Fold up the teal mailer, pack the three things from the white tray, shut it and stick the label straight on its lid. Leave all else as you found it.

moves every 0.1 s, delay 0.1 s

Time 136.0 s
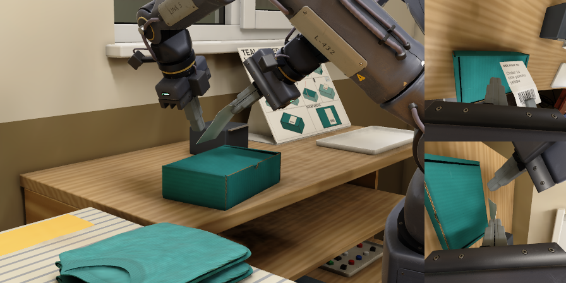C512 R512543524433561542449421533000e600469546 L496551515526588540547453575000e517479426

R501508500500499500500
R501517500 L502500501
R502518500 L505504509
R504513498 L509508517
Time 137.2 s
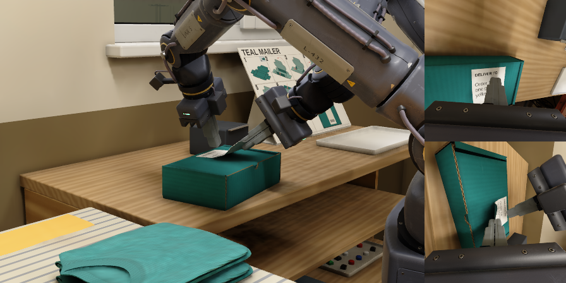C512 R518562520433561542448421533000e590475547 L504563532525588540546453575000e515484439

L501511500
R501502499500500500512
R501499499 L501504499
R501497499
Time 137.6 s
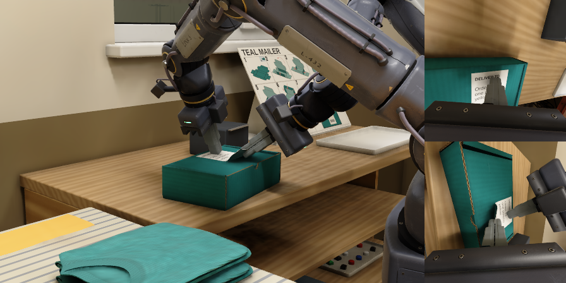C512 R518564520433561542449421533000e587478547 L504567532525588540546453575000e514487439

hold
R502497498
R507493495
R515486494 L502503499
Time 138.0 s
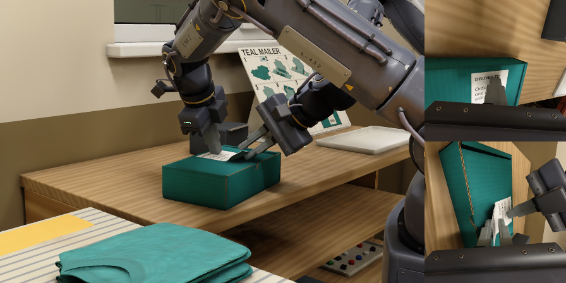C512 R518564520433561542448421533012e588477547 L505567532526588540546453575000e514487439

R527476502499500498500 L504498497
R533471517498500497528 L509493494
R534472532498500496500 L519493489
R530477542498500496500 L524496486
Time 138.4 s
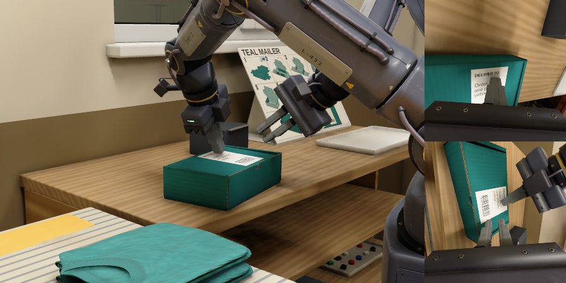C512 R529555524434564541446423534012e601469547 L507565530525588540546453575000e514485438

R526480549498500496500 L517505489
R524482552498500497500 L507511495
R522485552498500497500 L501510499
R519487548498500497500 L501503499
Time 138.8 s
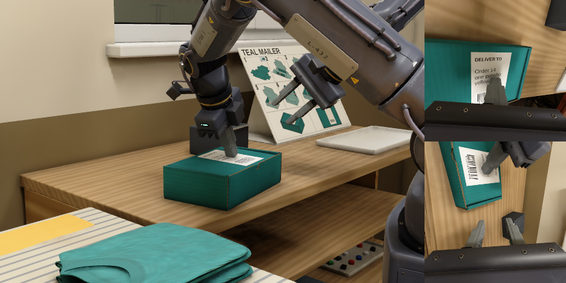C512 R540547544438568539442427536040e631460546 L512567527525588540546453575000e516482435

R511491531 L505497497
R504496513499500499500 L510491494
L519491488
L523497485
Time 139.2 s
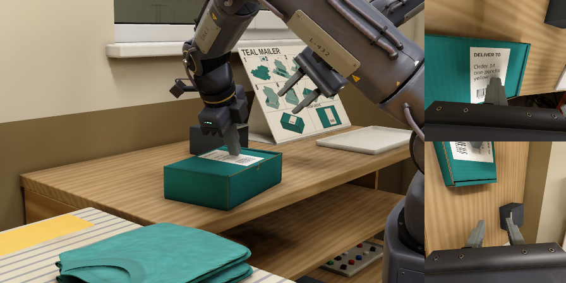C512 R544544555440571537440429538040e643458539 L515565526525588540546453575000e517481434

R501499498 L517506489
L507511496
L501509499
L501504500
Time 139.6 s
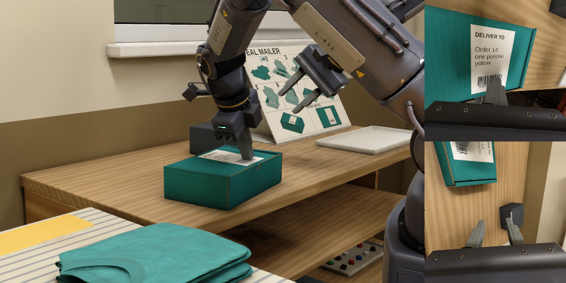C512 R544544555440571537440429538040e643457539 L520567522525588540546453575000e519478431

hold
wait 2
L501491499
L500478497499500501540
L493464487497500503500
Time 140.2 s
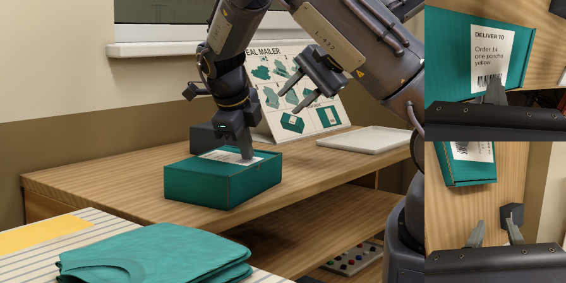C512 R544544555440571537440429538040e643458539 L520565522525588540546453575000e520477431

L484460473494500504500
L477462462492500505500
L474469457491500505500
L473476455491500505500e512491478
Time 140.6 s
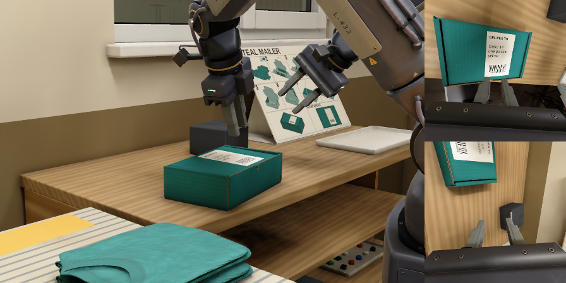C512 R544544555440571537440429538040e643457539 L513550510520593532549462579029e527470424

L472480453492500505500
L472485452492500505500
L473488454492500504500
L483493469494500503500
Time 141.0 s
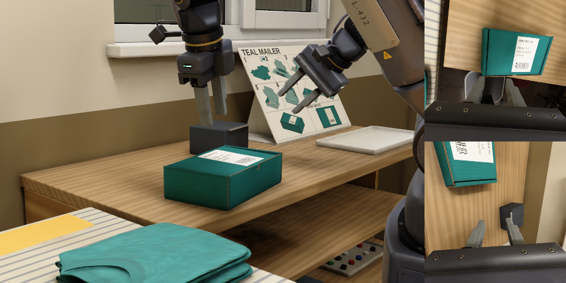C512 R544544555440571537440429538040e643458539 L501543491513597521551475582040e532466415

L494497488
hold
hold
hold
